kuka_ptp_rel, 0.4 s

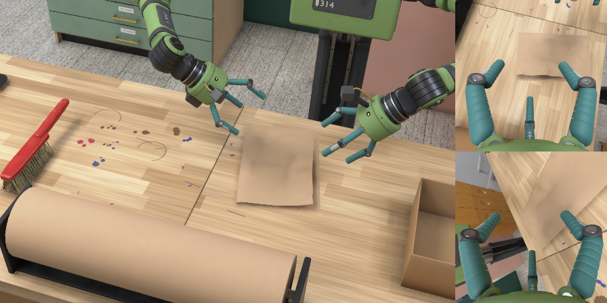R joints 89 53 -96 84 -38 70 -54, 489 -140 132, -16 77 -61, 91 -12 -40, 102. L joints 99 42 -103 88 128 -48 163, 561 65 148, 15 -68 -72, -77 -53 35, 95. Torso joints 697. Camera 1583 137 1021, -71 -21 -67, -30 95 2

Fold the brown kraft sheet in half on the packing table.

R: PTP_REL {A1 -6.19, A2 -3.99, A3 -1.00, A4 1.77, A5 -2.65, A6 -8.62, A7 -0.84}
R: GRIP(92.2)
L: PTP_REL {A1 -0.13, A2 0.81, A3 -0.91, A4 1.78, A5 -1.60, A6 3.59, A7 2.88}
L: GRIP(87.8)
